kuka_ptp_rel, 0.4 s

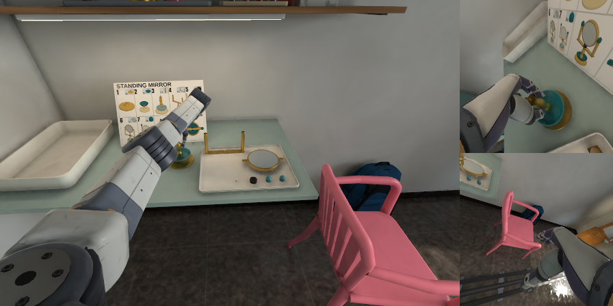R joints 81 73 -44 132 85 -95 46, 418 -269 304, 0 0 -100, 99 17 0, 96, tips 15 -12 123, 21 106 124, 4 106 125, -13 107 122, -28 104 102. L joints 75 41 -50 26 23 -104 106, 571 649 89, 0 0 -100, 65 -76 0, 25, tips 15 -27 124, 23 -67 125, 6 -67 125, -10 -40 66, -22 -39 59. Torso joints 641. Base. Head 36 36. Camera 120 52 568, 65 47 -59, 59 -81 0

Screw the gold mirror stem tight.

R: PTP_REL {A1 0.12, A2 -0.18, A3 -0.01, A4 0.06, A5 -0.02, A6 -0.19, A7 0.17}
L: PTP_REL {A1 -0.91, A2 0.88, A3 0.20, A4 1.98, A5 0.35, A6 0.05, A7 -0.58}
L: GRIP(5.1)
L: SET_thumb({thumb_x 0.0, thumb_y -4.8, thumb_z 0.0})
L: SET_index({index_x 0.0, index_y 3.6, index_z 0.0})
L: SET_middle({middle_x 0.0, middle_y 5.4, middle_z 0.0})
